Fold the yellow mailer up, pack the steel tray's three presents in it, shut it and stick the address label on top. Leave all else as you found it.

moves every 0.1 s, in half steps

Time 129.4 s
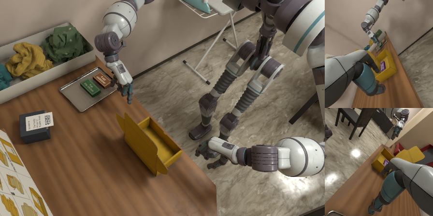C555 R475749447486598486569500428079t521490653i521625654m509554593e496691575 L568738358463592490572522435028t521475653i522409654m509445593e709718370

R437510585505496495500
R435506586506498497500
R435508586506498497500
R437510585505496495500
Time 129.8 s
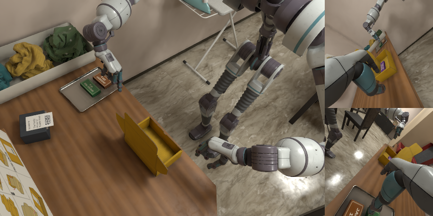C555 R461751466489599489571499429079t521490653i521625654m509554593e498688584 L568738358463592490572522435028t521475653i522409654m509445593e709718369

R437510585505496495500e504482522
R435510586506496497500e501480520
R444526576506498497500e502492510
R461558555506498497500e504512497
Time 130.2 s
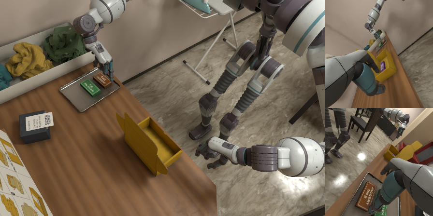C555 R449755483493599491573499431079t521490653i521625654m509554593e499685588 L568738358463592490572522435028t521475653i522409654m509445593e709718370

R475558533
R490534514
R498506500
hold
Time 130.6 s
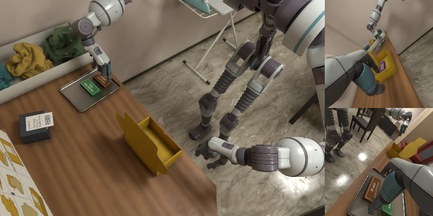C555 R447762485493599492573499432079t521490653i521625654m509554593e499687587 L568738358463592490572522435028t521475653i522409654m509445593e709718369

hold
hold
R499524496500498500500
R499546492500494500500
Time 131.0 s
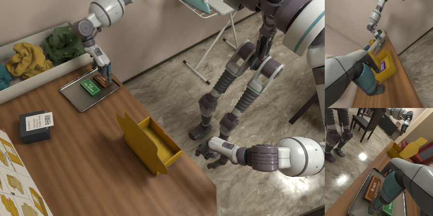C555 R447765485493599492574500432079t521490653i521625654m509554593e499688587 L568737358463592490572522435028t521475653i522409654m509445593e709718370

R501552494
R500538498
R500522500
hold
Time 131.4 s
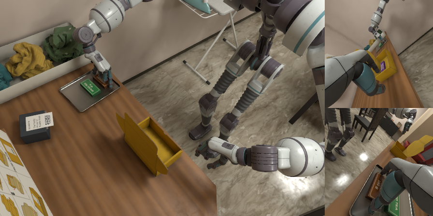C555 R447772484493599492575500433079t521490653i521625654m509554593e499692583 L568738358463592490572522435028t521475653i522409654m509445593e709718369

hold
hold
Rt500503500i500497500
Rt500506500i500494500
Ri500494500
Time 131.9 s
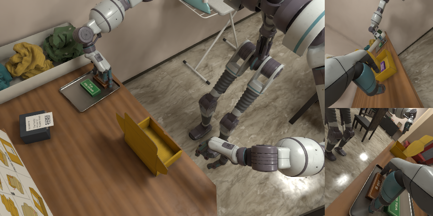C555 R447772484493599492575500433073t522494653i521621654m509554593e499692583 L568738358463592490572522435028t521475653i522409654m509445593e709718370

Rt500505500i500494500
Rt500506500i500494500
Rt500506500i500499500
Rt500502501i500497501
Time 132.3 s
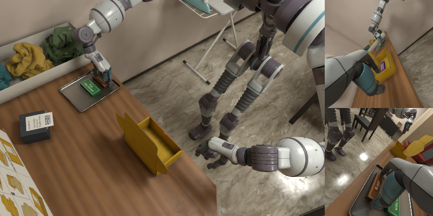C555 R447772484493599492575500433066t522499653i521616654m509554593e499692583 L568738358463592490572522435028t521475653i522409654m509445593e709718370

Rt500505501i501492501m500500498
Rt500509501i501487501m500499496
Rt500511501i501488501
Rt500512501m500500496
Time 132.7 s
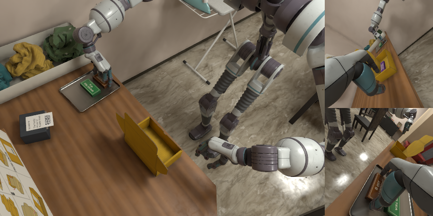C555 R447772484493599492575500433064t522499653i522614655m509553589e499692583 L568738358463592490572522435028t521475653i522409654m509445593e709718370

Rm500500496
R500496500m500500496
R500474500m500500496
R500448500
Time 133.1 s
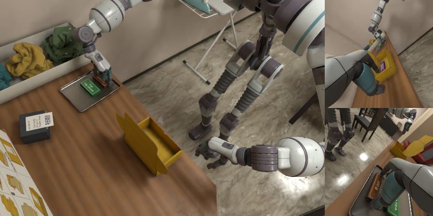C555 R447771484493599492575500433064t521500653i522614655m509554585e499691584 L568738358463592490572522435028t521475653i522409654m509445593e709718370

R503418495m500500496e492464515
R514404486e492462513
R531420456500502500500e492476501
R551452431500504498500i500489501m500502498e491496485
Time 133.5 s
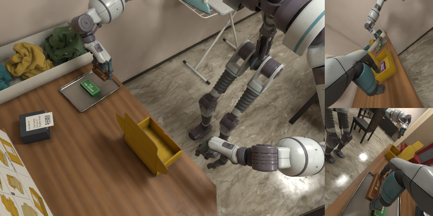C555 R450752480492599492574500433064t521500653i522614655m509554580e498685586 L568737358463592490572522435028t521475653i522409654m509445593e709718370

R564480412500504498500e491510473
R564486408500506500500
R566492410
R568494412498504498500
